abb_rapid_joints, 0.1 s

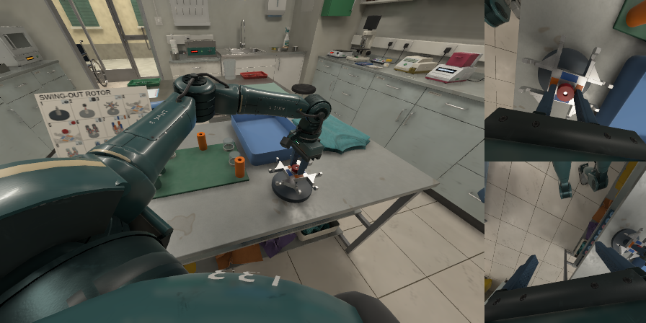R joints 137 46 -106 109 -54 98 -119, 370 -190 332, 0 0 -100, 0 100 0, 110. L joints 97 25 -103 77 -82 81 -166, 544 128 107, 0 0 -100, 59 81 0, 36. Torso joints 312. Base. Head 35 41. Camera 98 48 488, 62 43 -66, 57 -82 0
T_ROB_R: MoveAbsJ [136.6,46.3,-106.1,109.0,-54.4,97.7,-119.5], vmax, fine, tool0;
T_ROB_R: g_MoveTo 110.0;
T_ROB_L: MoveAbsJ [96.8,25.1,-103.3,76.6,-81.8,81.4,-165.8], vmax, fine, tool0;
T_ROB_L: g_MoveTo 35.6;
Set_torso [312.0];
Set_base [0.0,0.0,0.0];
Set_head [35.0,40.9];

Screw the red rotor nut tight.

T_ROB_L: MoveAbsJ [96.9,24.8,-103.5,76.6,-82.1,81.6,-165.5], vmax, fine, tool0;
T_ROB_L: g_MoveTo 41.7;
Set_head [34.9,40.9];
